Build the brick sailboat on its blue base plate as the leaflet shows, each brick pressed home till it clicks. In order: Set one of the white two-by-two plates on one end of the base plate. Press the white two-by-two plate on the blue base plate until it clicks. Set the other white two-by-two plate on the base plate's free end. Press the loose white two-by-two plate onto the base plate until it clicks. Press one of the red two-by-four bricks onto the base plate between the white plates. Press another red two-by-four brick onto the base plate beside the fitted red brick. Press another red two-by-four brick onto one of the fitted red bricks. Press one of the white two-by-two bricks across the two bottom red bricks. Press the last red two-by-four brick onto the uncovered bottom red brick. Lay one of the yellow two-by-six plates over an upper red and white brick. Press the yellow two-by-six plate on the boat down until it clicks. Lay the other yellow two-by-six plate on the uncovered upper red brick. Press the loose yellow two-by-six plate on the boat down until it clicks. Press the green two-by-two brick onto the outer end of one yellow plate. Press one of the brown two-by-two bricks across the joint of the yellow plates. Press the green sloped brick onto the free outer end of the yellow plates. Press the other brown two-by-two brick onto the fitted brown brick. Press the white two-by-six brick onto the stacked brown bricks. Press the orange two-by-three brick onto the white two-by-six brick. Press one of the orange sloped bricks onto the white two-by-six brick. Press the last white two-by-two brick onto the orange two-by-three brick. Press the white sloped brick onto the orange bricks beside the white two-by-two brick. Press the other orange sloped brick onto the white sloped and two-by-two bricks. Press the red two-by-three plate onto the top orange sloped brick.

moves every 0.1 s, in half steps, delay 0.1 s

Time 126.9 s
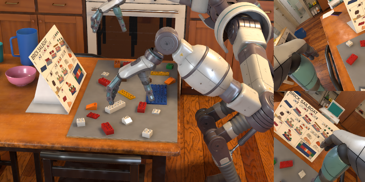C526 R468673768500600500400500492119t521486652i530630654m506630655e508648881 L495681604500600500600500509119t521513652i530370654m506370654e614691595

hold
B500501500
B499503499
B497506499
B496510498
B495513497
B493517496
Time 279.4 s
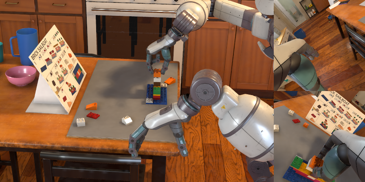C526 R524703710501600500400501508014t522533653i524579655m509556578e595656815 L516681521500600500600500493119t521513652i530370654m506370654e633691495

hold
hold
R500506500t502524493i504477492
R500510500t502525493i504476492
R500514500t502525492
R499518501
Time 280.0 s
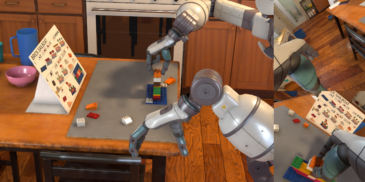C526 R524703710501600500400501508014t522533653i524579655m509556578e595656815 L517681521499600500600501493119t521513652i530370654m506370654e633691495

R499520501
R499520501
R499518501
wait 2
R499512501t501513497i501487496
R500508500t500500501i500499500
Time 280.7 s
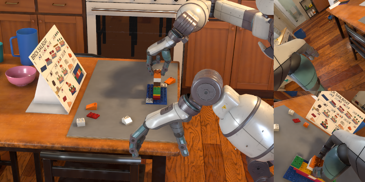C526 R524704710500600500400500508013t522534653i524579655m509556578e596657815 L517681521499600500600501493119t521513652i530370654m506370654e633691495

R500506500t500499500i500501500
R500502500
R500500500t500500499i500501500
R500496500i500501500
R500484500t500496500i499505500m500500501
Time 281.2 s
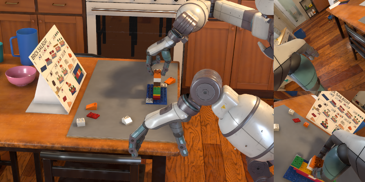C526 R524704710501600500400501508017t522531653i524581655m509556578e595657815 L516681522500600500600500493119t521513652i530370654m506370654e633691495

R500466500500498500500t500494500i499508499m500499506
R502440504500492500500i499506500m500497509e509470505
R505422510500482500500t499499500m500498509e522462512
R510436522500460500500m499499508
R516464533500438500500m499501506
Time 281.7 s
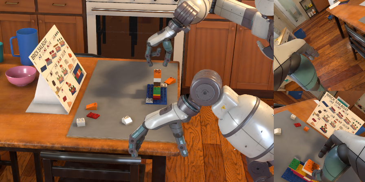C526 R525691711501600501400501499025t522526653i523589655m509554588e597652816 L516681521500600500600500493119t521513652i530370654m506370654e633691495

R519496541500428500500
R518510543497426500500
R519520541497424500500e578518533
R518524540497424500500e561514522
R518524540499426499500m500500501e545510516
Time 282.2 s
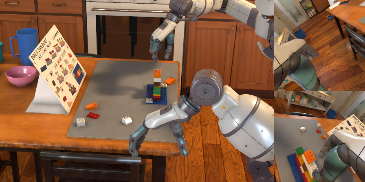C526 R530691721500600501421501439024t521527653i523589655m508555592e617654826 L516681522499600500600501493119t521513652i530370654m506370654e633691495

R516524542499426499500
R518526543499426499500
R518530540500424497500
R518526540500424497500
R519528539500424497500
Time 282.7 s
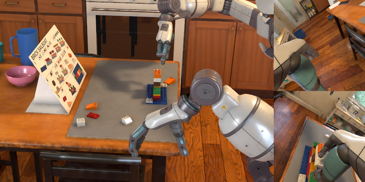C526 R534697731499600500475500403024t521527653i523589655m508554593e623658828 L516681522499600500600500493119t521513652i530370654m506370654e633691495

R519532539501426499500e473512492
R519540539501426499500e467512489
R519550539503424497500e460514485
R518560537503426497500
R516576533503436497500
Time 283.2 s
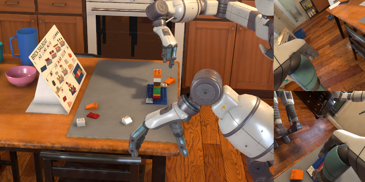C526 R539706741499600499540500408024t521527653i523589655m508554593e617662825 L516681522499600500600500493119t521513652i530370654m506370654e633691495

R514586526503448497500
R509576516503468497500
R505552507
R501524501
hold
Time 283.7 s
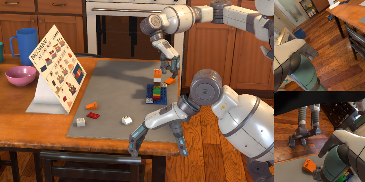C526 R541722746500600499566499425024t521527653i523589655m508554593e612668823 L516681522500600500600500493119t521513652i530370654m506370654e633691495

hold
hold
R505508507500498500500
R511516512
R511530512e510498504
R506540508
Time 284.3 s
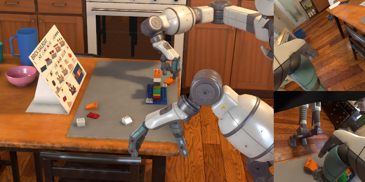C526 R542724747500600500567500425024t521527653i523589655m508554593e613669823 L516681521500600500600500493119t521513652i530370654m506370654e633691495

R502536504
R500526500
R500512500501500501500
hold
hold
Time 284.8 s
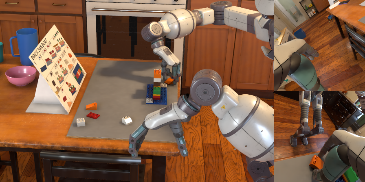C526 R543731748500600500567500425024t521527653i523589655m508554593e614670824 L516681521500600500600500493119t521513652i530370654m506370654e633691495

hold
Ri500498500
Rt500504501i500495500
hold
R500502500i500494500
Rt500505500i501493500
Rt500506500i501493500
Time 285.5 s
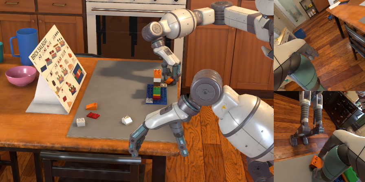C526 R543731748500600500567500425019t521531654i522586655m508554593e614670824 L517681521500600500600500493119t521513652i530370654m506370654e633691495

Ri501492500
Rt500505500i501491499
Rt500504499i501491498
Rt501511497i502485496m500500497
Rt502519494i504478493m500499496
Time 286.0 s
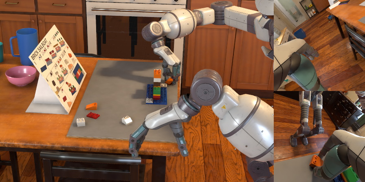C526 R543731748500600500567500425013t521535654i523583656m508554593e614670824 L517681521499600500600500493119t521513652i530370654m506370654e633691495

Rt502521494i504477493
R499500501t502521494i504477493m500500496
R499488501m500500496
R499470501500502500500m500500496
R497438497500510500500m500500496
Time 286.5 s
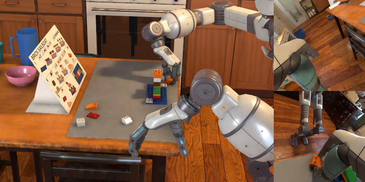C526 R543730748500600500567500425012t521536653i524581655m508554587e614669824 L516681521500600500600500493119t521513652i530370654m506370654e633691495

R495414490500522500500
R489410482500544500500m500500496e520470510
R483422477500564500500e530468514
R480440474500574500500t503521494m500500496e538474515
R482452473497576500500e545482516
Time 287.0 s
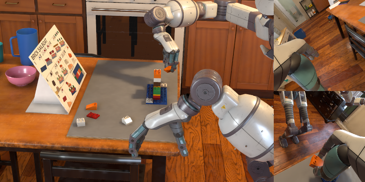C526 R541711745500600501543501409012t521536653i524581655m508554582e618663826 L516681521500600500600500493119t521513652i530370654m506370654e633691495

R480458471497576500500m500501498e543484515
R480460471499578501500e543484515
R480460471499576501500e537484512
R480460471497576503500e530484508
R480460471497576503500e520482505
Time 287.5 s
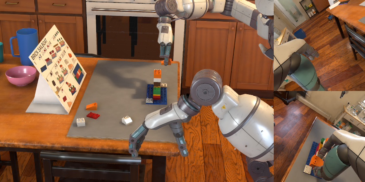C526 R536700738501600502476502403012t521536653i524581655m508555579e627659829 L516681522500600500600500493119t521513652i530370654m506370654e633691495

R480460471499576501500
R480460471499576501500
R479462470500576503500
R480464471500576503500
R480466471501576501500
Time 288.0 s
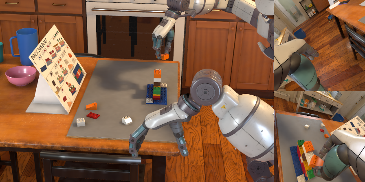C526 R531690731502600500421501439012t521536653i524581655m508555579e627655829 L516681522500600500600500493119t521513652i530370654m506370654e633691495

R480474471501576501500e431478475
R480486471501574501500e423478472
R483520477501558501500e436492475
R489554485501538501500e455508478
R495564493501518501500
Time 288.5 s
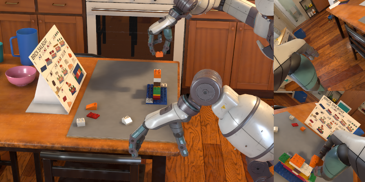C526 R526686724501600499400501498012t521536653i524581655m508555579e611651823 L516681521500600500600500493119t521513652i530370654m506370654e633691495

R499554499
R501532499
R501516499500500500500
hold
Rt504521494m500501500
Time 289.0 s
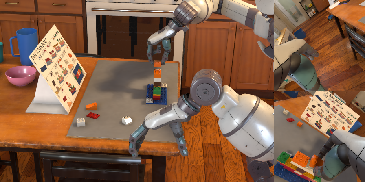C526 R525697723500600500400501506012t521536653i524581655m508555579e609655822 L516681522500600500600500493119t521513652i530370654m506370654e633691495

hold
hold
R501504499503508500500
R500508497506514500500
R501516496
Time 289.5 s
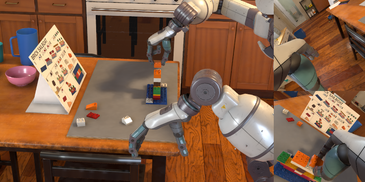C526 R525697723501600500400501508012t522535653i524581655m508556579e608655822 L516681522500600500600500493119t521513652i530370654m506370654e633691495

R500522497501504499500
R501522499500502500500
R501518499
R501512499
R499508499
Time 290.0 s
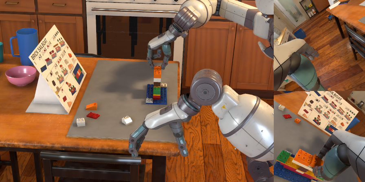C526 R526702722501600502401501513012t522535653i524581655m508556579e606657820 L516681522500600500600500493119t521513652i530370654m506370654e633691495

R499506499
R500504500
hold
R500502500
hold
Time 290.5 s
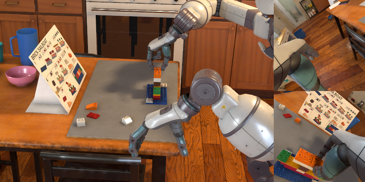C526 R526703722501600502401500513012t522536653i524581655m508556579e606657820 L516681521500600500600500493119t521513652i530370654m506370654e633691495

hold
R500500500500498500500
R499500501500496500500
R499502501500496500500
hold
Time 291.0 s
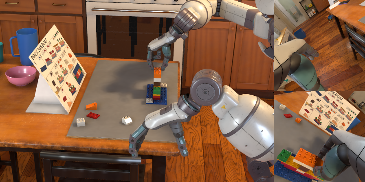C526 R526703722501600502401500511012t522535653i524581655m508556579e606657821 L516681521500600500600500493119t521513652i530370654m506370654e633691495

hold
R500504500t503525492i503475492
R500510500t503527491i503473491e499496499
R500514500i504473491
R500516500
R499518501
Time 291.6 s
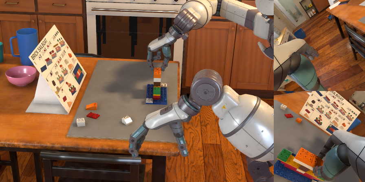C526 R526704722500600502401500510012t522536653i523581655m508556579e606657821 L517681521500600500600500493119t521513652i530370654m506370654e633691495

R499520501
hold
hold
R499512499t502514496i502486496
R499508501t500499500i500499500
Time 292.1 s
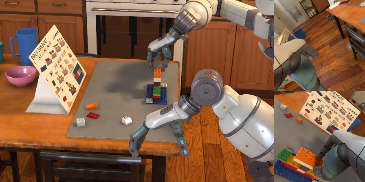C526 R526704722500600502401500510012t522536653i524581655m508556579e607657821 L517681521499600500600501493119t521513652i530370654m506370654e633691495

R499504501i500501500
R500502500
R500500500t500501500i500501500
R500496500t500499500i500501500
R500484500t500496500i499505500m500500501
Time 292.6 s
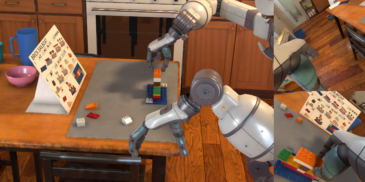C526 R526704722501600502401500510016t522533653i523583656m508556579e606657821 L516681521500600500600500493119t521513652i530370654m506370654e633691495

R499468499t500492500i499507499m500499506
R494440497t500494500i499505499m500498509
R488422492500498500500t499498500i499502500m500498509e484464491
R466436469500496500500i500499500m500500507
R440468447500494500500i500499500m500501505
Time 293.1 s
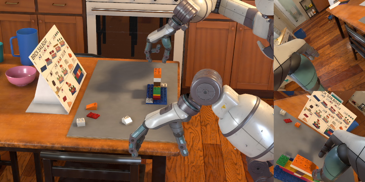C526 R524691721500600502400500510024t522527653i522590655m508554588e605653820 L516681522500600500600500493119t521513652i530370654m506370654e633691495

R421504432500492500500m500500503
R416524429500490500500m500500502
R417534431500490500500e422510443
R420534433499490501500e427510440
R420532431497492503500m500500501e433514443
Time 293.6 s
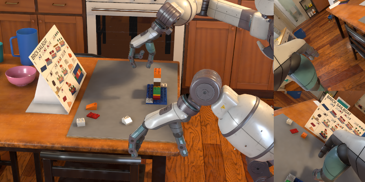C526 R504694704502600502400502502023t521528653i522589655m508554592e585652807 L516681522500600499600500493119t521513652i530370654m506370654e633691495

R420534431499492501500e434516438
R418534432500490503500e437516435
R417532431500490503500e440516432
R420534431499492501500e442518429
R420532431497492503500e445518426
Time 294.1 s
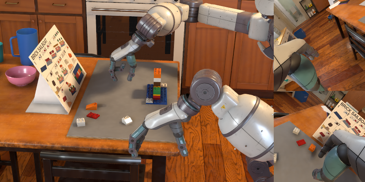C526 R483702686502600502400502494023t521528653i522589655m509554593e568656790 L516681522500600499600500493119t521513652i530370654m506370654e633691495

R418534432497490503500e449520428
R418534432499490504500e452520425
R418534432500492503500e455518422
R417532431500492503500e456518415
R417532431499490501500e458522412
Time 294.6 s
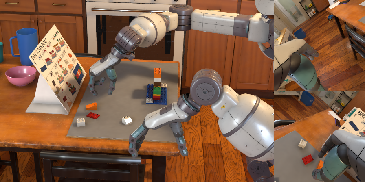C526 R463710669502600501401502486023t521528653i522589655m509554593e554660770 L516681522500600499600500493119t521513652i530370654m506370654e633691495

R418534432497490503500e464520414
R424538437499492504500e469520415
R435542444499494504500e475522421
R456542463
R478536483500498503500
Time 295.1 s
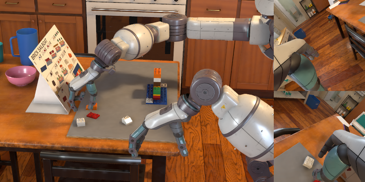C526 R444720652502600501402502479023t521528653i522589655m509554593e545664747 L516681521500600499600500493119t521513652i530370654m506370654e633691495

R491522498
R499508501
R500500500499500501500
hold
hold
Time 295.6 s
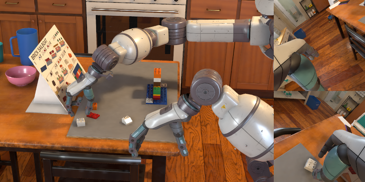C526 R442723651500600500402501479023t521528653i522589655m509554593e544667743 L516681522500600500600500493119t521513652i530370654m506370654e633691495

hold
R504504493
R506510484
R506526481
R502538486499500501500
R501536493
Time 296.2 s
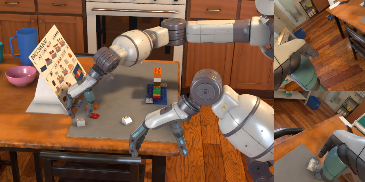C526 R443725649500600500402500479023t521528653i522589655m509554593e544669742 L516681521500600500600500493119t521513652i530370654m506370654e633691495

R500524497
R500510500
hold
hold
R500500500
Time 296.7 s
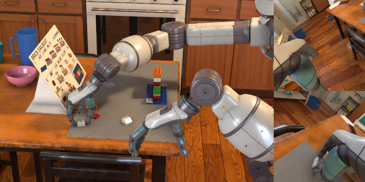C526 R443731648500600500402500479023t521528653i522589655m509554593e544672741 L516681521500600500600500493119t521513652i530370654m506370654e633691495

Rt500502500i500498500
Rt500506500i500495500
Ri500495500
Rt500505500i500494500
Rt500505500i500494500
Ri501494500
Rt501506498i501493498m500500499
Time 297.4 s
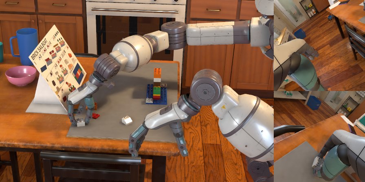C526 R443731648500600500402500479014t521534654i523583655m509554593e544672741 L516681521500600500600500493119t521513652i530370654m506370654e633691495

Rt501513496i502486496m500500496
R500498500t502520494i503481494
R500486500m500500496e497486500
R503472503t502520494i503481494m500500496e499478507
R518452513500502500500m500500496e503472524
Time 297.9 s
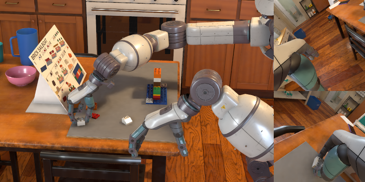C526 R443729648500600500402500479012t521535653i523581655m509554588e544671741 L516681522500600500600500493119t521513652i530370654m506370654e633691495

R535442526500504500500m500500496e511468548
R558444544500506500500
R574460556500508497500m500500496
R583468561500508497500
R584470562500508497500m500500496e536482586
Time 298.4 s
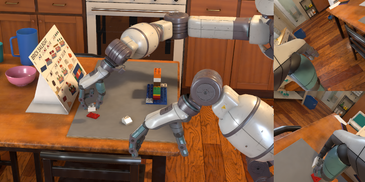C526 R456717657499600500401499483012t521535653i523581655m509554583e548665755 L516681522499600500600501493119t521513652i530370654m506370654e633691495

R584470562500508497500e538480583
R584468562500508497500m500501498e541480580
R584470562501508499500e544484577
R583470561501508499500e545484573
R583468561500508497500e548482570
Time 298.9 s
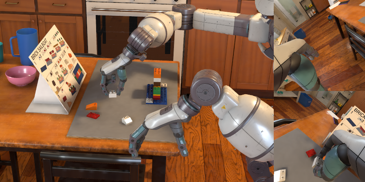C526 R477709673498600500400498490012t521535653i523581655m509555579e558661776 L516681521499600500600501493119t521513652i530370654m506370654e633691495

R583468561500508497500e549482565
R584468562501510496500e552482565
R584470562501510496500e551484560
R583468564500508497500e559486563
R581468562500508497500e560482559
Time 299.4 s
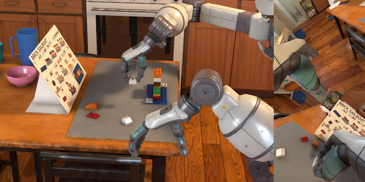C526 R499701689499600499400499498012t521535653i523581655m509555579e571657794 L516681521499600500600501493119t521513652i530370654m506370654e633691495

R583468561500508497500e561482555
R583470561501508499500e565484556
R583474561501508499500e568486553
R575480557500508497500e565488545
R550500537
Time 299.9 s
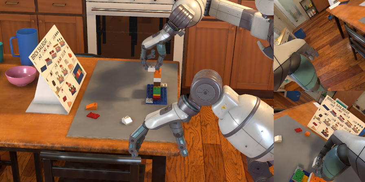C526 R520693704498600499400498505012t521535653i523581655m509555579e588653809 L516681521499600500600501493119t521513652i530370654m506370654e633691495

R522522517
R503526503
R499516499503502497500
R499504499
hold
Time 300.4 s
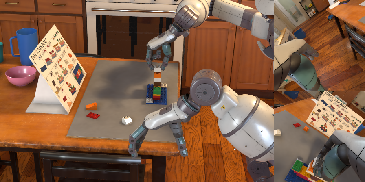C526 R524697708500600500400500508012t521535653i523581655m509555579e594654814 L516681521500600500600500493119t521513652i530370654m506370654e633691495

hold
hold
R501504501
R504506501500502503500
R503506500
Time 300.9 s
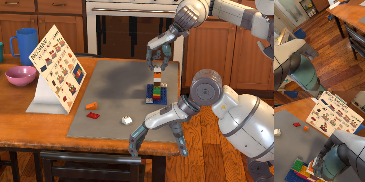C526 R524697708500600500400500508012t521535653i523581655m509555579e594654813 L516681521500600500600500493119t521513652i530370654m506370654e633691495

R501506499
R500506500
R500506500
hold
Rt503519495m500501499
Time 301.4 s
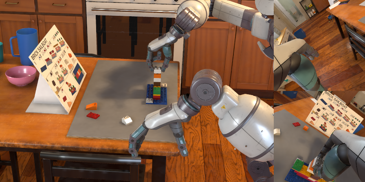C526 R525698708499600500400499509012t521535653i523581655m509555579e594655813 L516681521500600500600500493119t521513652i530370654m506370654e633691495

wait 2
R501506501t504524493i504476492
R501510501t504525493i504475492
R501514501501500501500
R501516501
Rt503525492
